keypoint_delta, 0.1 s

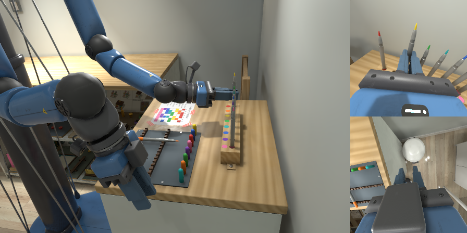R -89 360 351, 33 94 -7, -22 0 -97, 24. L 162 347 756, 99 12 -1, -1 1 -100, 10. Base. Camera 1273, -4 48 88, 100 9 0

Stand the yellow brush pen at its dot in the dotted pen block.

R500500500 L500505500500501509500501490 B500500500
